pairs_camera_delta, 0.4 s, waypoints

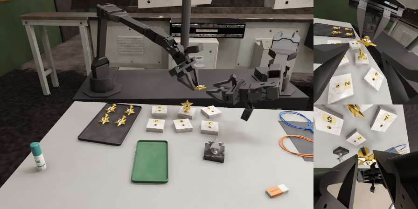R 151 -73 902, 53 85 4, 59 -40 70, 30. L 211 -57 860, -79 -6 61, 58 -42 70, 66. Camera 526, 0 -87 -49

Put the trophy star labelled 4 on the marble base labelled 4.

R: position x=+0 y=+0 z=+0 grip=-10 | L: position x=-36 y=-6 z=+25 rotation rx=-1.3 ry=-0.8 rz=+0.6
